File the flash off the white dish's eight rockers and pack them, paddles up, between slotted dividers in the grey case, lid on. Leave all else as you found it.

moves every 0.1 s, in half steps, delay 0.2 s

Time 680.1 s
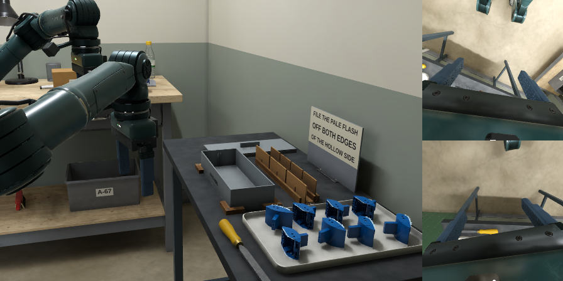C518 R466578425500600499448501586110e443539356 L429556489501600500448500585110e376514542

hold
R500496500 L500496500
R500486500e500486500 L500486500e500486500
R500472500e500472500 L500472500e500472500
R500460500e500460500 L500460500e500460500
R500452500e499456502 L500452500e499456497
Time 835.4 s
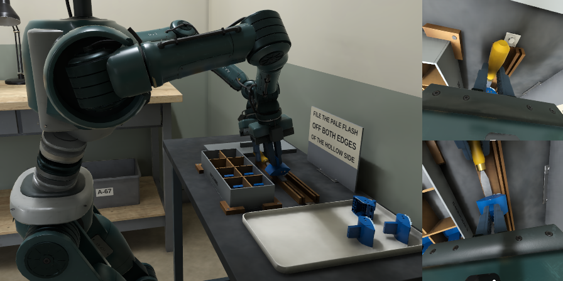C518 R548600516521597509594477523007e526513446 L542609539516593466597493525018e476519587

R516508437495500520500
R515508449494500523500
R503508499491498529500
R492506542489498534500
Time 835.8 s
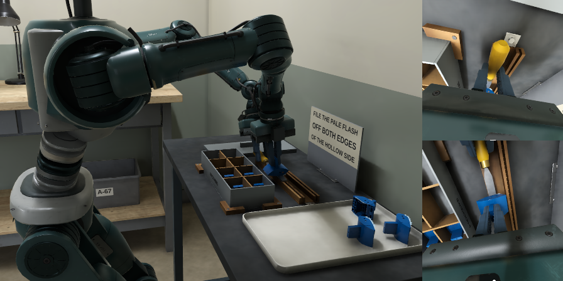C518 R549600509511599507596488524007e528515438 L542609539516593466597493525018e476519587

R485508566491498538500
R485510551492498536500
R496512505495498531500
R506514463497498525500
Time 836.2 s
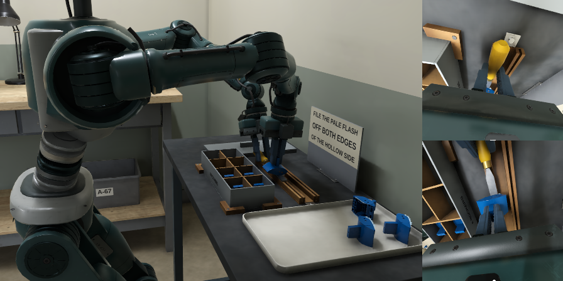C518 R548599516487599499596513525007e525526452 L542609539516593466597493525018e476519587

R513514438494498522500
R515512449492500516500
R503510495494500513500
R491508540
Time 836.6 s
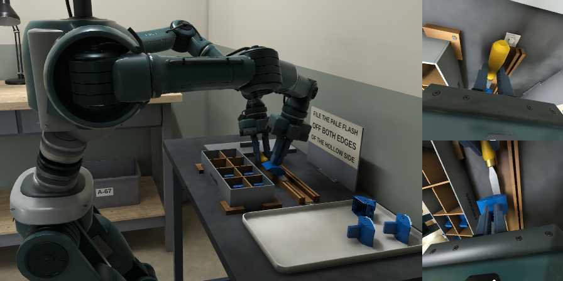C518 R549600509470595497592530525007e526530450 L542609539516593466597492525018e476519587

R483508565497498505500
R487508551
R499508506503500499500
R510508463505502494500
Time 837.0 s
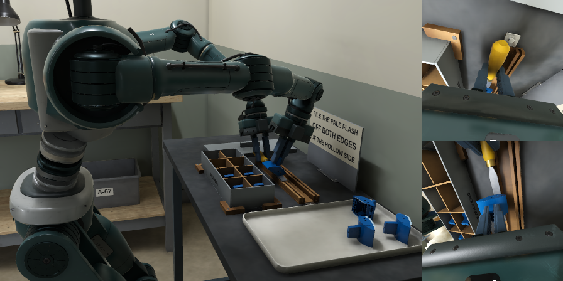C518 R548599516464593494590536525007e519535464 L542609539516593466597493525018e476519587

R518508438502502492500
R515508443501500494500
R509506467
hold
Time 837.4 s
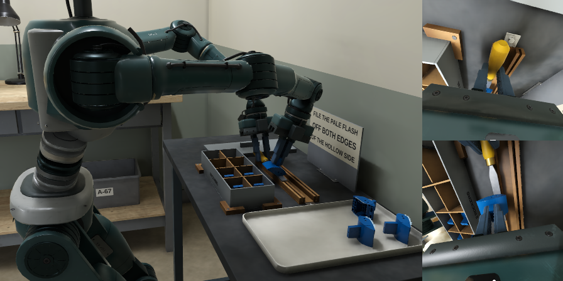C518 R550600509469595496592531525007e526530450 L542609539516593466597493525018e476519587

hold
R500492500500498500500
R498480499501494498500
R492466503503482493500
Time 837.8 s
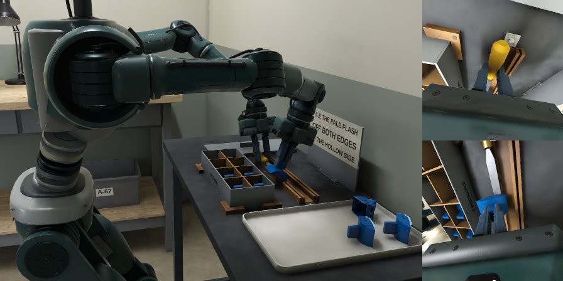C518 R550600506469595496592531525007e527529448 L542609539516593466597493525018e476519587

R484460506505468489500
R472462509507450485500
R462470511510436483500
R455482512514426480500
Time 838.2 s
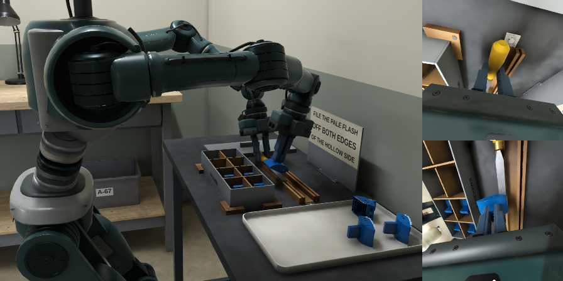C518 R547593507476597493588525541007e528522445 L542609539516593466597493525018e476519587

R454490514518420480500
R455498512521418483500
R452500513524418487500e503484469
R454500514527420490500
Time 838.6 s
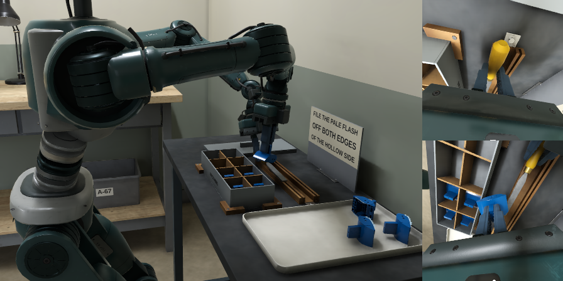C518 R538590509493600495555508583007e528516440 L542609539516593466597493525018e476519587

R457500513526422492500
R462504511524432496500
R469506510519444498500
R479506508513460500500
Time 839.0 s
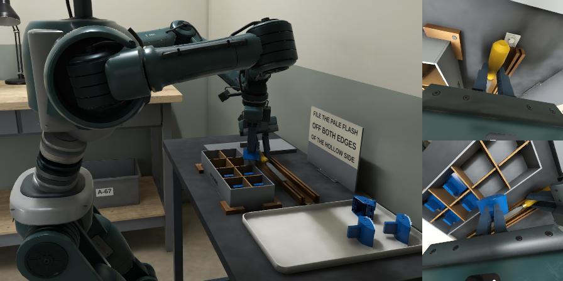C518 R529590512499599511501489599007e529516433 L542609539516593466597493525018e476519587

R489504506508476502500
R495504502504490502500
hold
hold
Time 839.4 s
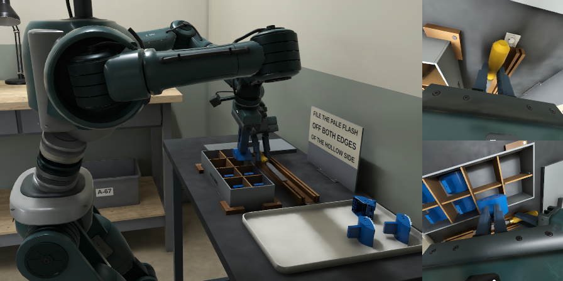C518 R524591513495598519475481595007e530519430 L542609539516593466597493525018e476519587

hold
R498506499501500498500
R496514500
R496528500
R497540501
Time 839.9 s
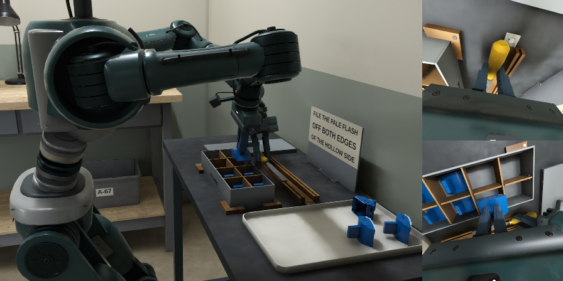C518 R524592513496598519475480595007e530519430 L542609539516593466597493525018e476519587

R498550499
R500550500
R500546500e500516509
R502534501
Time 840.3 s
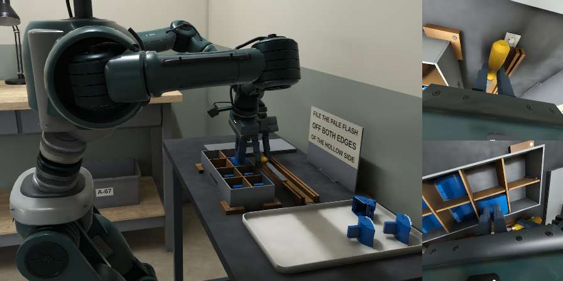C518 R523600513496598519475481595007e530525431 L542609539516593466597493525018e476519587

R500522500
R500514500
hold
hold
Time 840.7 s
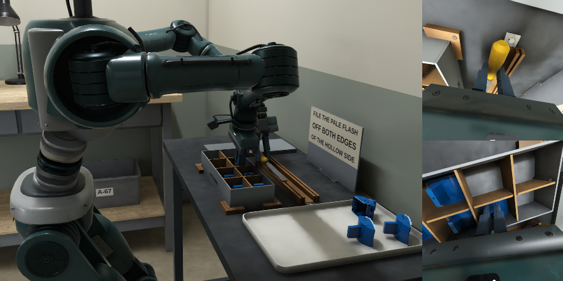C518 R523606513496598519475481595007e530526432 L542609539516593466597493525018e476518587

R502502501500498500510
R502502501500498500506
R502502501500500500500
hold
